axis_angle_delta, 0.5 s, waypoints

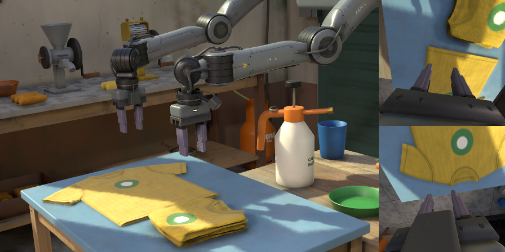R 649 -241 921, 0 0 -100, 100 7 0, 44. L 624 92 921, 0 0 -100, 100 8 0, 46. Base. Camera 1320 1324 1337, -47 -85 -24, -86 50 -6

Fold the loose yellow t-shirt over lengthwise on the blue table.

right position: 0.0 0.1 -9.5; rotation: 0.16 -0.76 0.63 0.4
left position: 0.0 0.2 -9.5; rotation: -0.41 -0.57 -0.71 0.3
